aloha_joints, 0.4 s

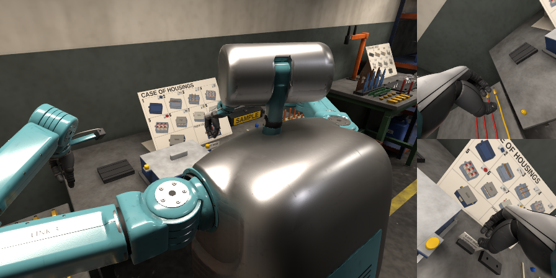R joints 101 47 -89 106 58 -73 64, 583 -202 961, 0 0 -100, 100 -1 0, 11, tips 15 35 123, 21 60 124, 4 61 124. L joints 112 85 -80 130 75 -85 55, 441 369 1052, 0 -1 -100, -98 -20 1, 26, tips 15 -26 124, 21 -67 125, 4 -67 125. Torso joints 248. Base. Camera -226 375 1463, 73 -50 -47, -57 -82 0
[1.958, 1.485, -1.391, 2.262, 1.305, -1.491, 0.966, 0.27, 0.015, -0.026, 0.124, 0.021, -0.067, 0.125, 0.004, -0.067, 0.125, 1.763, 0.817, -1.556, 1.849, 1.017, -1.279, 1.119, 0.11, 0.015, 0.035, 0.123, 0.021, 0.060, 0.124, 0.004, 0.061, 0.124, 0.248, 0.000, 0.000, 0.000]

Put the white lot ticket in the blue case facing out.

[1.957, 1.485, -1.391, 2.262, 1.305, -1.492, 0.966, 0.27, 0.015, -0.026, 0.124, 0.021, -0.067, 0.125, 0.004, -0.067, 0.125, 1.748, 0.817, -1.561, 1.849, 1.000, -1.268, 1.126, 0.16, 0.015, 0.031, 0.124, 0.021, 0.062, 0.125, 0.004, 0.063, 0.125, 0.248, 0.000, 0.000, 0.000]
